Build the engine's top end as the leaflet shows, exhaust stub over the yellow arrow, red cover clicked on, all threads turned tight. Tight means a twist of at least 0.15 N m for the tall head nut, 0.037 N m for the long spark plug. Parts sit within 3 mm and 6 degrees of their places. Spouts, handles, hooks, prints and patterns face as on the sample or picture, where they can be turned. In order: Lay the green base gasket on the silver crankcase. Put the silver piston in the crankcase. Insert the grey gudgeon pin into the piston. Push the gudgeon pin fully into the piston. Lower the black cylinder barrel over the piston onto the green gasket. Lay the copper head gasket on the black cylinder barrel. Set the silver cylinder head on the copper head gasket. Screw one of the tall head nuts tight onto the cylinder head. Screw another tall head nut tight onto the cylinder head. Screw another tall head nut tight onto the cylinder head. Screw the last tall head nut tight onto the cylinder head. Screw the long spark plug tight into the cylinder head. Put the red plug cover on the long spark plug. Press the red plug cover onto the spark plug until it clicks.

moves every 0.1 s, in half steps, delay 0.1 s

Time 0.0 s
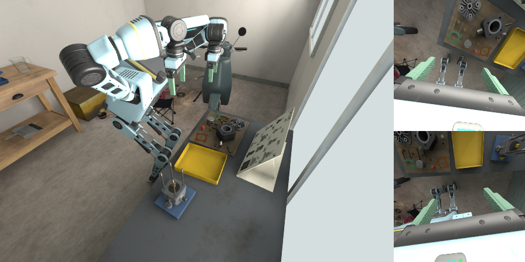C542 R480590420501600500475500403110e416552380 L520606480500600500474500403110e523567556

hold
L502506501499498502500
L505518503499496504500
L513538506499494509500
L518560510498490513500
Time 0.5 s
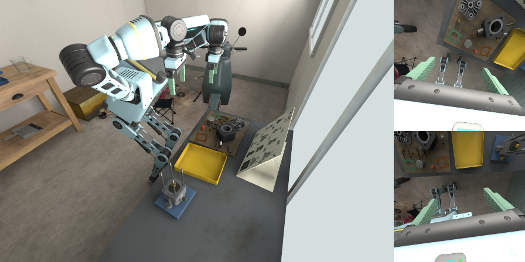C542 R480590420501600500475500403110e416552380 L521609480498600499476499403110e524569556

L523580513499486516500
L526590515496482519500e525556527
L528594516497482522500e523560530
L529596518497482522500
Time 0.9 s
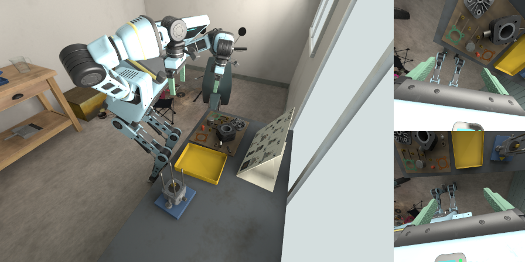C542 R480590420501600500475500403110e416552380 L526626483485599496488495401110e529579561

L529598515497482522500
L529596515497480522500
L527594514497480522500e511564520
L525592512496478524460e508562517
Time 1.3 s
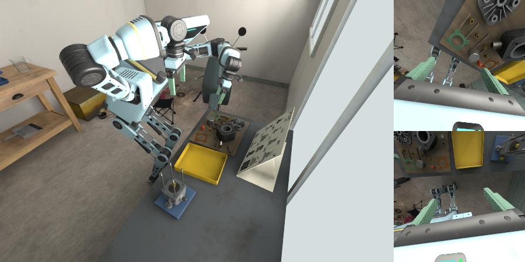C542 R480590420501600500475500403110e416552380 L532647486469595491503492400110e533594566

L521586512495482521460
L518580510496486517460
L510562507498492511460
L505540503498494506460
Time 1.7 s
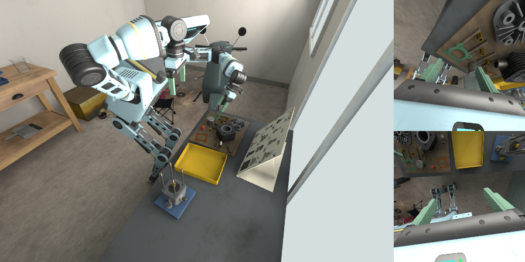C542 R480590420501600500475500403110e416552380 L536665489457589484516491402073e534608570

L502522501499496504460
L500510500501498503473
hold
hold
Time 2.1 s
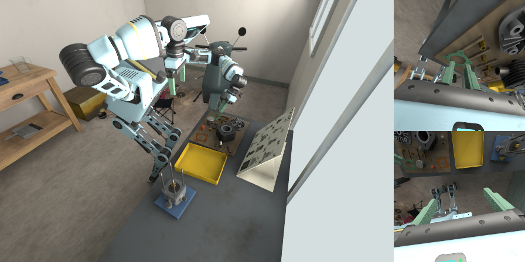C542 R480590420501600500475500403110e416552380 L537669489455588483519491402024e534612570

L502506501
L502516501
L502530501498500499500
L501534498
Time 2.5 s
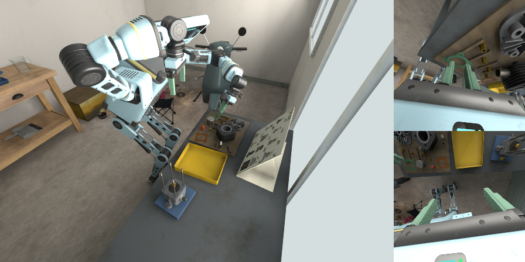C542 R480590420501600500475500403110e416552380 L537671489455588483519491402024e534613570

L500528500
L500516500
L500510500e502498494
L500508500
